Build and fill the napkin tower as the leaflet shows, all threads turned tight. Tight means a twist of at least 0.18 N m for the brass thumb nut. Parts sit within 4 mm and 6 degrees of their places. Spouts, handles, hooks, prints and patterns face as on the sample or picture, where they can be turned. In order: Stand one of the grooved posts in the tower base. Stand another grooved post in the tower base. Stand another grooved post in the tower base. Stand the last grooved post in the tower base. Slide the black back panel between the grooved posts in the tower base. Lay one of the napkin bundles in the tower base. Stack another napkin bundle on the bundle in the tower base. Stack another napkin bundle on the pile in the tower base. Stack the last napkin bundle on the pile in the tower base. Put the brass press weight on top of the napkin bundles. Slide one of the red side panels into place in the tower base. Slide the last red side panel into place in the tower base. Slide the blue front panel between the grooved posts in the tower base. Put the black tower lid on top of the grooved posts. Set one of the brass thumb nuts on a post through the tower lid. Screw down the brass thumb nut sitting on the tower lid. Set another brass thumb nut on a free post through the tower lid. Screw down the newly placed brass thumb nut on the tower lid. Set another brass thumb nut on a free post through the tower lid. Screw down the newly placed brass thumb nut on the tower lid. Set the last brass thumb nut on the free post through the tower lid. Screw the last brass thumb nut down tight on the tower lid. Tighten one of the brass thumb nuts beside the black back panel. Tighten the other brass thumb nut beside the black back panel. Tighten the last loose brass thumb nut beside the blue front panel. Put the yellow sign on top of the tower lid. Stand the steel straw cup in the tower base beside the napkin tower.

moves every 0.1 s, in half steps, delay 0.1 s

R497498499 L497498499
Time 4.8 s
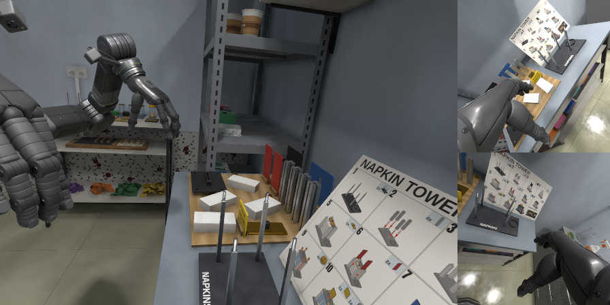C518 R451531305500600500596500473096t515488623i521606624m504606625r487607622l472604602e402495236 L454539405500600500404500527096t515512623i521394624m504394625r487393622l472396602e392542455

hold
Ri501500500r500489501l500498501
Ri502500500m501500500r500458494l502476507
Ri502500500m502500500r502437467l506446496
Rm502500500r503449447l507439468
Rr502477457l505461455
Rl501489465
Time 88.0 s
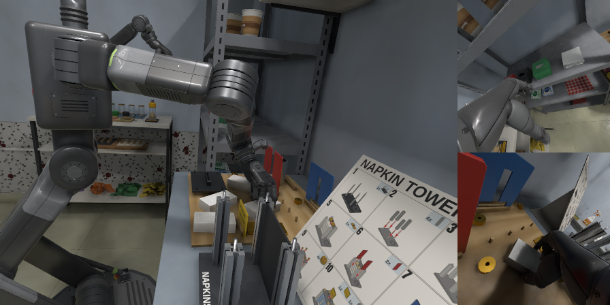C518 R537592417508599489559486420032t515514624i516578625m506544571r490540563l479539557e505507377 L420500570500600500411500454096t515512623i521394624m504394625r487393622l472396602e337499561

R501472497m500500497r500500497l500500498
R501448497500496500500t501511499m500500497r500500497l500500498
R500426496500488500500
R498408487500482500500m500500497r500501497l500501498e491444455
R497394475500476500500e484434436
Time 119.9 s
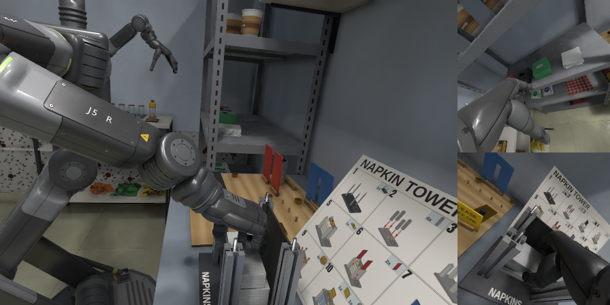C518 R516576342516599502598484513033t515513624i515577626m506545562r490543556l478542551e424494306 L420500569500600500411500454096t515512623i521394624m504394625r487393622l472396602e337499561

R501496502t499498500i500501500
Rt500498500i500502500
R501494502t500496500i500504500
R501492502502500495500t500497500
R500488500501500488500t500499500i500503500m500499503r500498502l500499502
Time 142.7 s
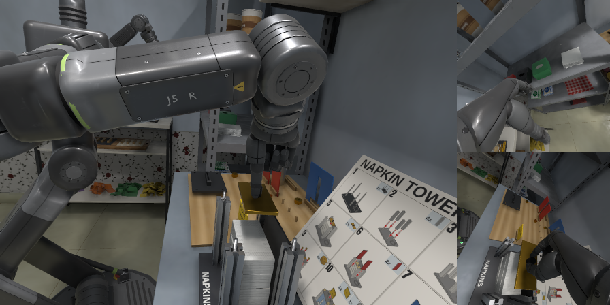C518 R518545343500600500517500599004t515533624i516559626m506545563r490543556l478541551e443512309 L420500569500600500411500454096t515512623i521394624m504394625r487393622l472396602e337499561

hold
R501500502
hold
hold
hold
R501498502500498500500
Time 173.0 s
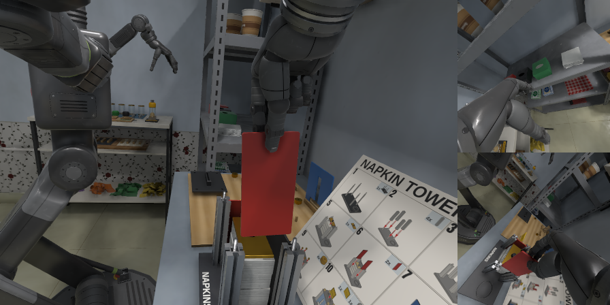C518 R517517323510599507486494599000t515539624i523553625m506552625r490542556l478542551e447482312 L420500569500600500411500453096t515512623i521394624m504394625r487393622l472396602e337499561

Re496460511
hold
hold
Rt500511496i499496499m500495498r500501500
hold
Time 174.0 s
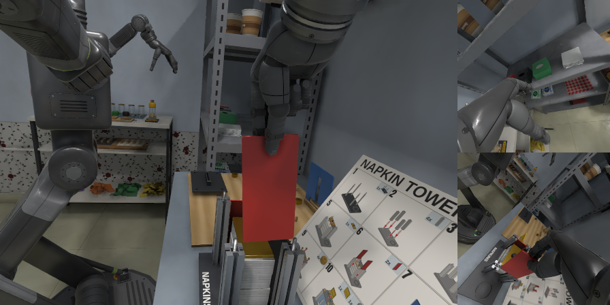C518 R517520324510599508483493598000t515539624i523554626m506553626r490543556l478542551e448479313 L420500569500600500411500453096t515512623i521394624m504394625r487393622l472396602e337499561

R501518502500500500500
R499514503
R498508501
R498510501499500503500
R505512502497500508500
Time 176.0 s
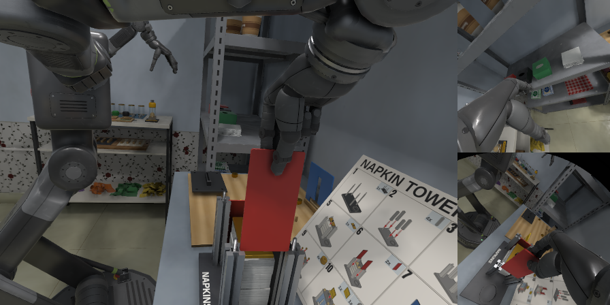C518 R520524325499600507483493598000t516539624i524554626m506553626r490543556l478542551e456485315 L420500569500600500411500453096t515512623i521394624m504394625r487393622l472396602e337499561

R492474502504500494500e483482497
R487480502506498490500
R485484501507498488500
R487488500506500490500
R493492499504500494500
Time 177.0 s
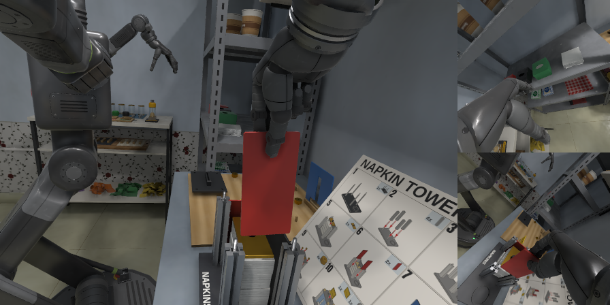C518 R517519324508599513482489598000t516539624i524554626m506553626r490543556l478542551e449480313 L420500569500600500411500453096t515512623i521394624m504394625r487393622l472396602e337499561

hold
hold
hold
R503510501501500497500
R504520500500500496500
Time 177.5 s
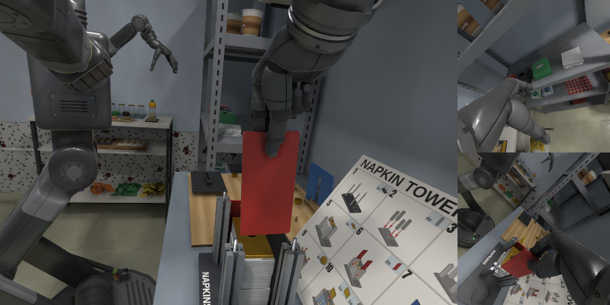C518 R517519324508599513482489598000t516539624i524554626m506553626r490543556l478542551e449481313 L420500569500600500411500454096t515512623i521394624m504394625r487393622l472396602e337499561

R504524503
R504522503
R502518504
R501516502
R498510501
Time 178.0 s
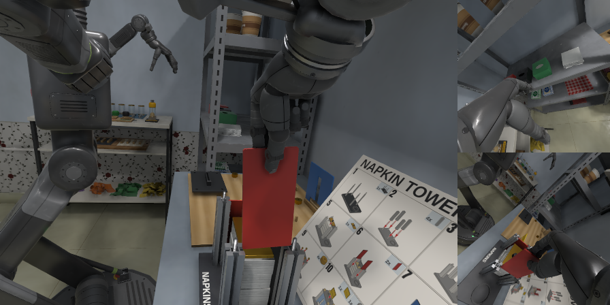C518 R518525324510599513482489598000t516539624i524554626m506553626r490543556l478542551e448481312 L420500569500600500411500454096t515512623i521394624m504394625r487393622l472396602e337499561

R498506501
R504504503500500504500
R511504504498500510500
R516506505497500513500
R518508505499500512500
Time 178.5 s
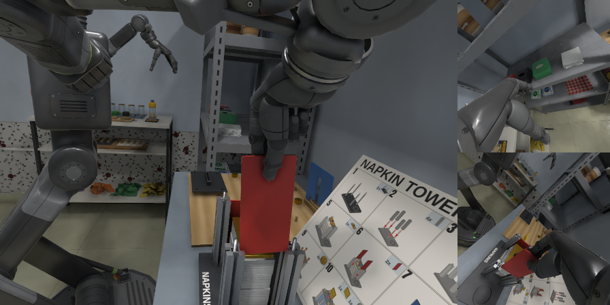C518 R518527324506599512482489598000t516539624i524554626m506553626r490543556l478542551e452484313 L420500569500600500411500453096t515512623i521394624m504394625r487393622l472396602e337499561

R515508504500500509500
R511510504499500507500
R505506502t501508497i498493497m500493496
hold
hold
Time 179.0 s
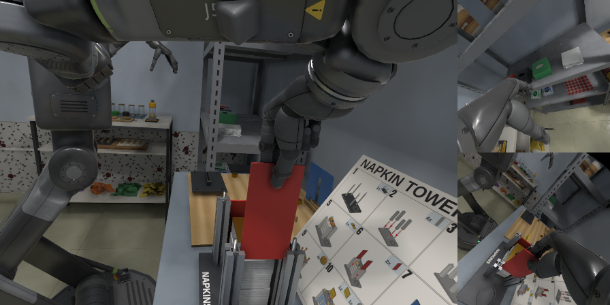C518 R521530324500599512483488598000t516539624i523553625m506552626r490543556l478542551e456488314 L420500569500600500411500454096t515512623i521394624m504394625r487393622l472396602e337499561

hold
hold
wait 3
R502518504
R502538504
R502558504
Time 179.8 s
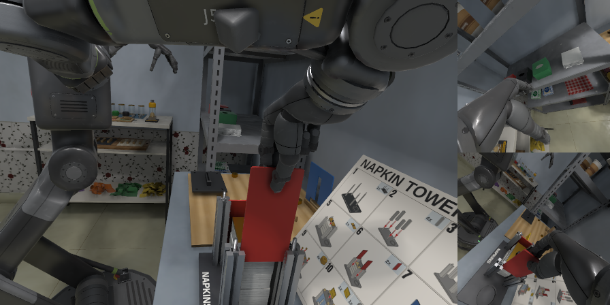C518 R521532324500599512483488598000t515538624i523553625m506552625r490543556l478542551e456488314 L420500569500600500411500453096t515512623i521394624m504394625r487393622l472396602e337499561

R503566501t501510497i499495498m499494497
R501572502
R501572502
R502572504
R502570504
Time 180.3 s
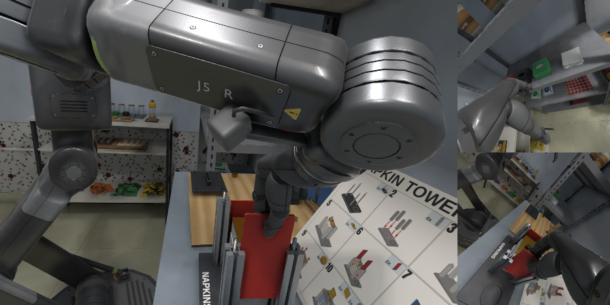C518 R521550324500599512483488598000t515539624i523553625m506552625r490543556l478542551e457490314 L420500569500600500411500454096t515512623i521394624m504394625r487393622l472396602e337499561

R501556502
R501542502
R501528502
R501518502
R502508504
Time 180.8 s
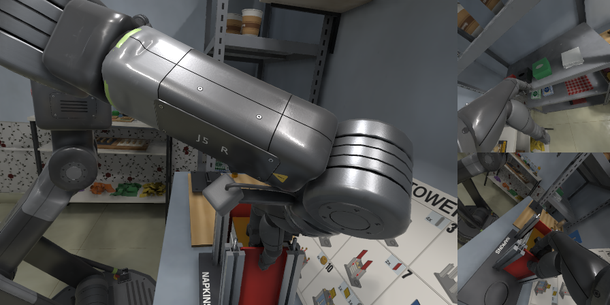C518 R521563324500599512483488598000t516539624i523553625m506552625r490543556l478542551e460495315 L420500569500600500411500454096t515512623i521394624m504394625r487393622l472396602e337499561

hold
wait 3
Rt500504499i500497499m500497499
R501500502t499500500i500499500m500499500
Rt500499500i500501500m500501500
R503496501t500499500i499502500m500502500
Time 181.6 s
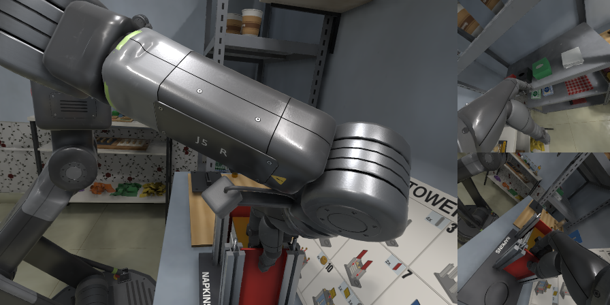C518 R521563324500599512483488598001t515537624i523554626m506553626r490543556l478542551e460495315 L420500569500600500411500453096t515512623i521394624m504394625r487393622l472396602e337499561

R503480501t500498500i500503500m500503500
R502458504t500501500i500499500m500499500
R501436506500508500500t500496500i500505500m500505500r500500501l500500501
R505426511500518500500t500493500i500508500m500510500r500499502l500500503
R521442539500526500500r500498506l500499503
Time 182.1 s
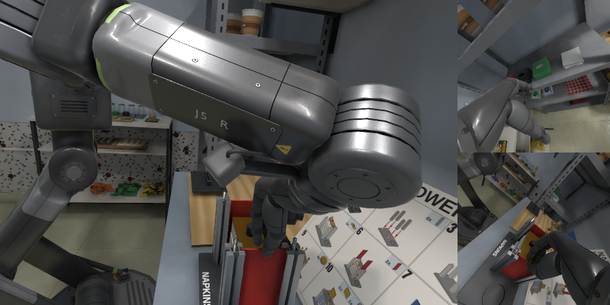C518 R521552325501599512488488599010t515533624i523559625m506559626r490542557l478541552e456490314 L420500569500600500411500453096t515512623i521394624m504394625r487393622l472396602e337499561

R537470566500532500500t500496500r500499504l501498505e490478498
R550492582500536500500e496482502
R552500588500538500500r500498503l500500503e501490502
R554502591500538500500r500498503l500500502
R553500590500538500500r500499503
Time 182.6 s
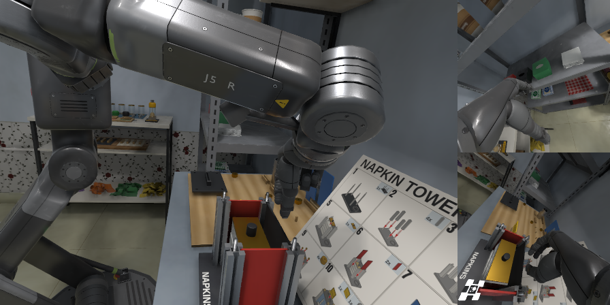C518 R533548345503599510519489598020t515529624i523564626m506565626r490539564l478540558e456487314 L420500569500600500411500453096t515512623i521394624m504394625r487393622l472396602e337499561

R554500591500538500500
R553502590500538500500r500501502l501500501
R554502591502538499500
R554502591502538499500
R554504591500538500500l500499501
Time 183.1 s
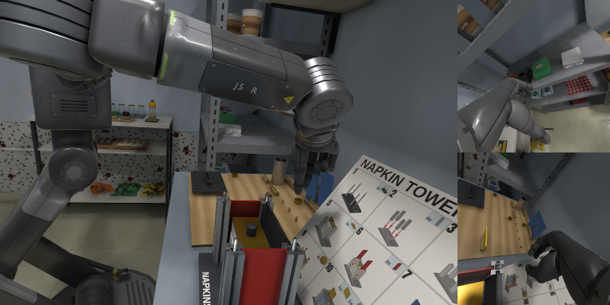C518 R546549367506599509550489586020t515529624i523564626m506565626r490540566l479540559e462493316 L420500569500600500411500454096t515512623i521394624m504394625r487393622l472396602e337499561

R554504591500538500500
R554502591500538500500
R554500591500538500500
R553500590500540500500
R553502590499540498500
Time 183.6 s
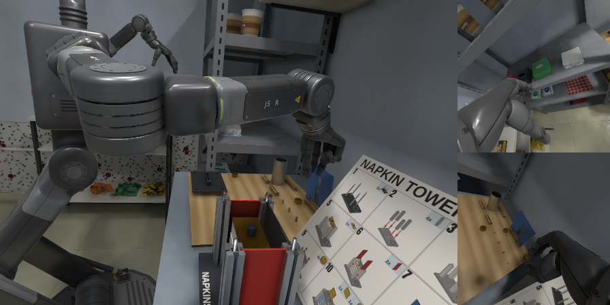C518 R559549390508599507576490565020t515529624i523564626m506565626r490540566l479539560e476515327 L420500569500600500411500454096t515512623i521394624m504394625r487393622l472396602e337499561

R553502590499538498500
R553502590500538500500
R553502590500538500500
R552502588498538501500
R552502586498538501500
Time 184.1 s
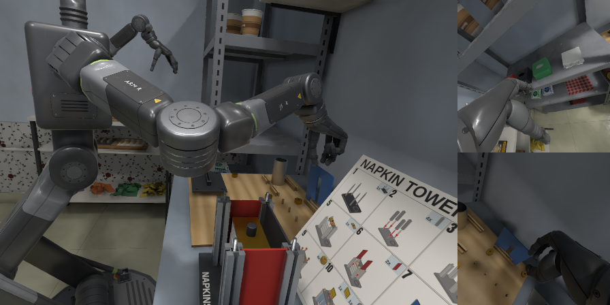C518 R572550411509599505591490539020t515529624i523564626m506565626r490540566l479539560e489525345 L420500570500600500411500453096t515512623i521394624m504394625r487393622l472396602e337499561

R545504578499534498500
R529518550499524498500
R512530521498514501500
R503524501500506500500
hold
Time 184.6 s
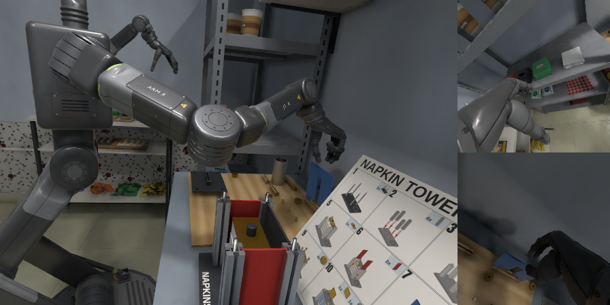C518 R580554425510600502598490518020t515529624i523564626m506565626r490540566l479539560e497529366 L421500570500600500411500454096t515512623i521394624m504394625r487393622l472396602e337499561

hold
hold
hold
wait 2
R499500494
hold
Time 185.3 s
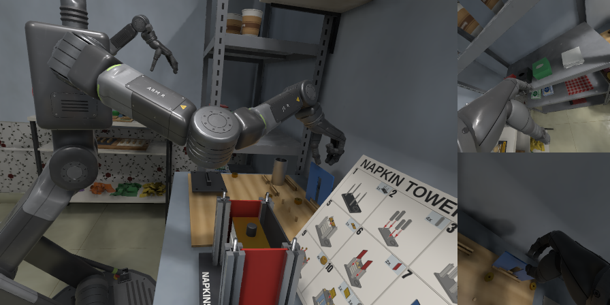C518 R580554425510599502598490518020t515529624i523564626m506565626r490540566l479539560e497529365 L420500570500600500411500453096t515512623i521394624m504394625r487393622l472396602e337499561

hold
R499498498
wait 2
R497510499
R495522498499502498500
R495530498
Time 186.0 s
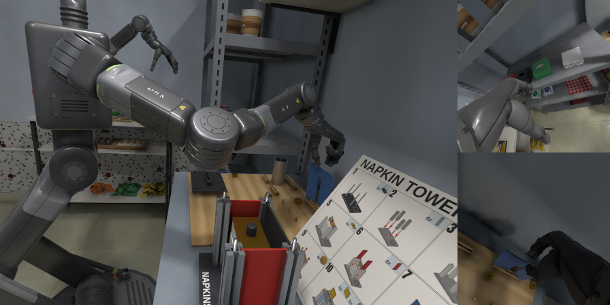C518 R579557424510599502598489518020t515529624i523564626m506565626r490540566l479539560e496530365 L420500570500600500411500454096t515512623i521394624m504394625r487393622l472396602e337499561

R497532499t500502500i500496499m500496499
R500528500t500504500i500494499m500494499
R500520500i500495500
Rt500504500i500496500m500495500
Rt500503500i500496500m500496500
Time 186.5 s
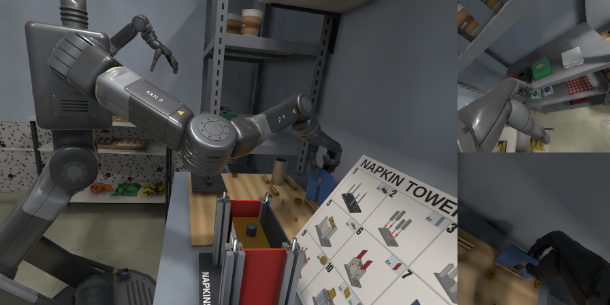C518 R579563425511599502598489517011t515533624i523558625m506559625r490540566l479539560e495533364 L420500570500600500411500454096t515512623i521394624m504394625r487393622l472396602e337499561

R499498498t500503500i500495500m500496500
Rt500504500i500496500m500495500
Ri500495500
Rt500504500m500496500
Rt500503499i500499499m500499499l500500499
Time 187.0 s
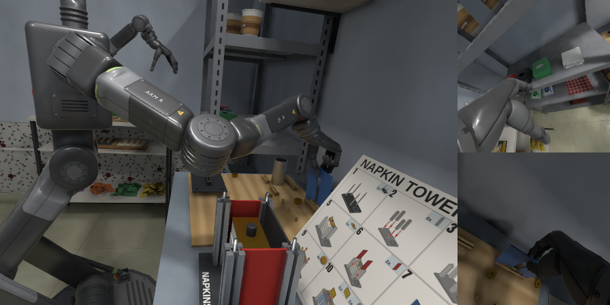C518 R579563424511599502598489517001t515536625i524552626m506553626r490540566l479539560e495533364 L420500570500600500411500454096t515512623i521394624m504394625r487393622l472396602e337499561

Rt500507497i499498498m500498498r500500498l500501498
Rt501512496i499496498m500496497r500500497l501500497
R499490498t501510496r500500497l501501497e503490496
R499470498i499495498r500500497
R499448498t501509497r500500497l501501498
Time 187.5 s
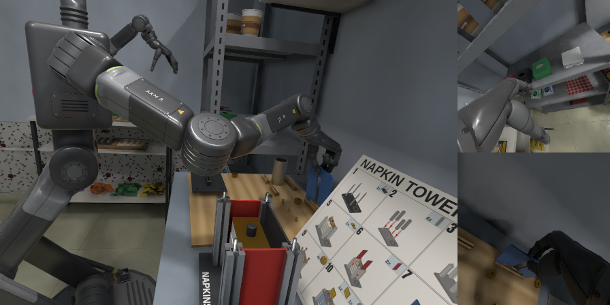C518 R579562424511599501598489517000t515538624i524553625m506553625r490540563l479540557e495532364 L421500570500600500411500453096t515512623i521394624m504394625r487393622l472396602e337499561

R500432500r500500497l500500498
R499414498r500500497l500500498
R497398499498500501500
R489390487r500501497l500501498
R474396470498502501500
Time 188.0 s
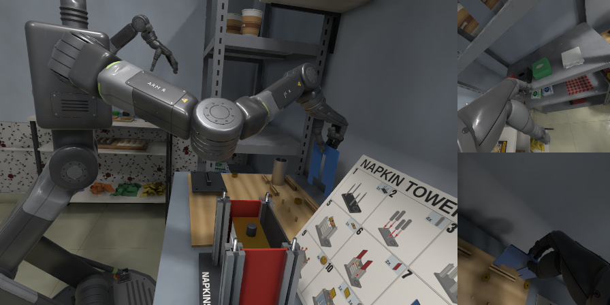C518 R578538424511599501598489518000t515538624i524552625m506553625r490540559l479540553e499523366 L421500570500600500411500453096t515512623i521394624m504394625r487393622l472396602e337499561

R455416446
R438444428499502503500r500501498l500501498e478480428
R427464416e465484412
R422474411497502504500e456484406
R423476413r499502499
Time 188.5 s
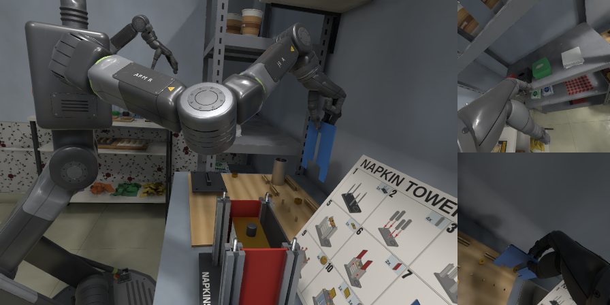C518 R563524406510600499598490516000t515538624i524552625m506553625r490542556l478542551e493517348 L420500570500600500411500454096t515512623i521394624m504394625r487393622l472396602e337499561

R424478415
R423478413498500501500
R423478413496502502500
R423478413
R424476415
